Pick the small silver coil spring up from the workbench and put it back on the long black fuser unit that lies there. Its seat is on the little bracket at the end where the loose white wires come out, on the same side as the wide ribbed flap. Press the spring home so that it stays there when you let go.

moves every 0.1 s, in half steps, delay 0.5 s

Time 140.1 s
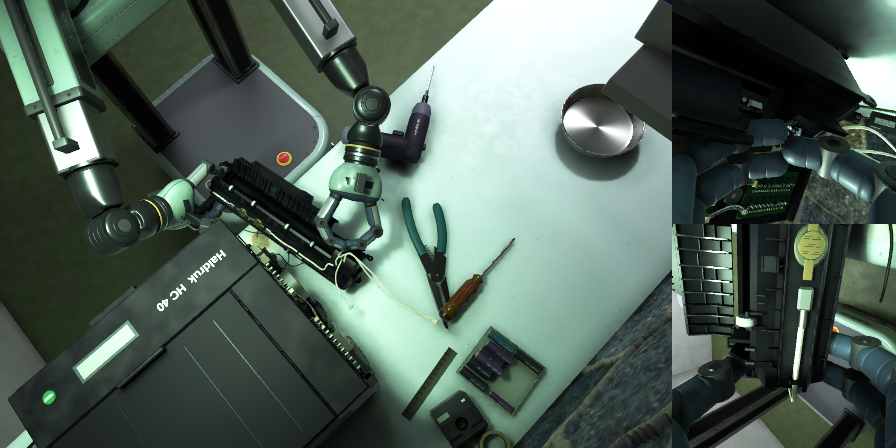C571 R425729343541571558467571437048t500467645i512533646m488531646e392678330 L484721309478536409595530489000t500508629i512494630m488496630e484691383

L503502503
L503502503
L503502503
L502502504
L502502504
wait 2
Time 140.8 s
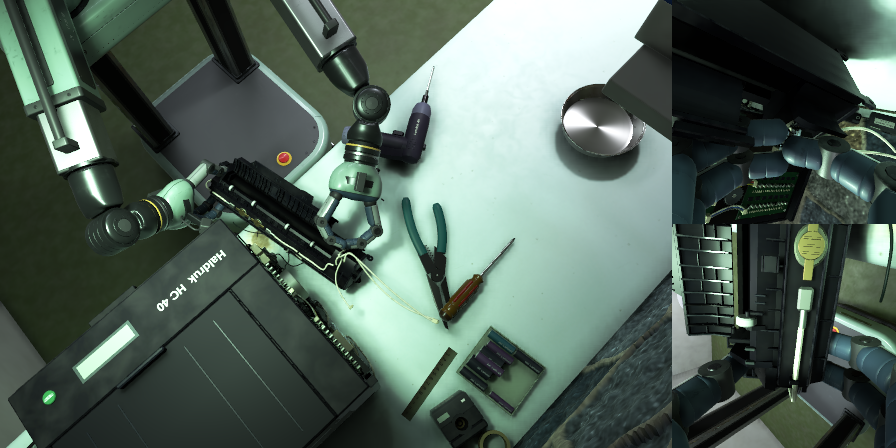C571 R425729343541571558467571437048t500467645i512533646m488531646e392678330 L484721309478536409595530489000t500508629i512494630m488496630e484691384

hold
hold
hold
hold
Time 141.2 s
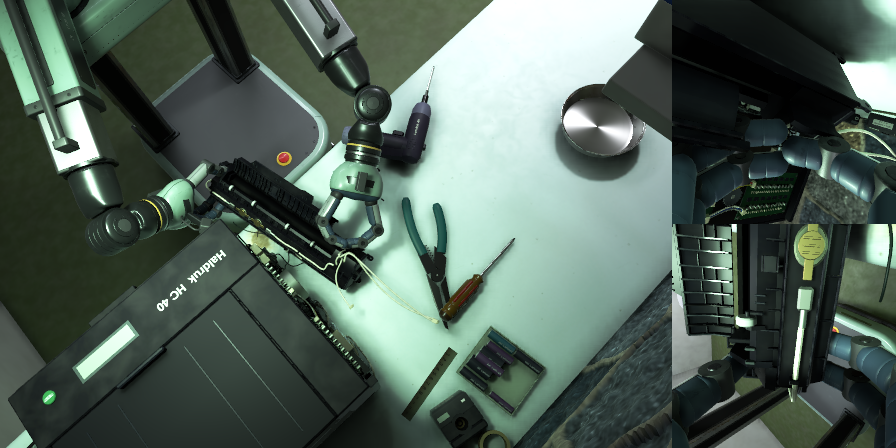C571 R425729343541571558467570437048t500467645i512533646m488531646e392678330 L484722310478536409595530489000t500508629i512494630m488496630e485692384

hold
hold
hold
L501500502
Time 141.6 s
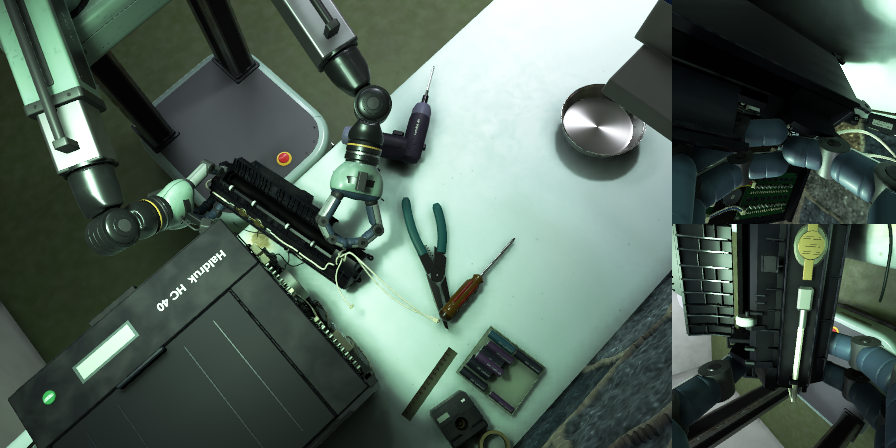C571 R425729343541571558467570437048t500467645i512533646m488531646e392678330 L484722310478536409595530489000t500508629i512494630m488496630e485692384

hold
hold
L503500501
hold
hold
